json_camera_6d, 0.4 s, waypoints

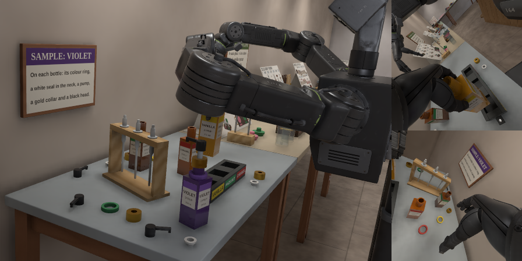R 20 -160 1345, -9 97 24, -93 1 -37, 81, tips 13 -10 103, 18 89 104, 3 90 105, -11 90 102, -24 88 86. L 46 -44 1086, -10 97 24, -39 18 -90, 45, tips 13 -10 105, 17 -67 105, 3 -67 105, -11 -68 102, -23 -63 92. Base. Camera 1249, 9 -97 -24
{"right": {"position": [0.020, -0.160, 1.345], "rotation": [0.357, 0.254, -0.899, -0.930, 0.005, -0.368], "gripper": 0.081, "thumb": [0.013, -0.010, 0.103], "index": [0.018, 0.089, 0.104], "middle": [0.003, 0.090, 0.105], "ring": [-0.011, 0.090, 0.102], "little": [-0.024, 0.088, 0.086]}, "left": {"position": [0.046, -0.044, 1.086], "rotation": [0.916, 0.181, -0.357, -0.388, 0.182, -0.904], "gripper": 0.045, "thumb": [0.013, -0.010, 0.105], "index": [0.017, -0.067, 0.105], "middle": [0.003, -0.067, 0.105], "ring": [-0.011, -0.068, 0.102], "little": [-0.023, -0.063, 0.092]}, "base": [0.000, 0.000, 0.000]}

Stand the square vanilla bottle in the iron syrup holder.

{"right": {"position": [0.020, -0.160, 1.345], "rotation": [0.357, 0.255, -0.898, -0.930, 0.005, -0.368], "gripper": 0.081, "thumb": [0.013, -0.010, 0.103], "index": [0.018, 0.089, 0.104], "middle": [0.003, 0.090, 0.105], "ring": [-0.011, 0.090, 0.102], "little": [-0.024, 0.088, 0.086]}, "left": {"position": [0.041, 0.021, 1.102], "rotation": [0.896, 0.186, -0.403, -0.434, 0.174, -0.884], "gripper": 0.030, "thumb": [0.013, -0.035, 0.100], "index": [0.017, -0.053, 0.103], "middle": [0.003, -0.059, 0.104], "ring": [-0.011, -0.064, 0.101], "little": [-0.023, -0.063, 0.092]}, "base": [0.000, 0.000, 0.000]}
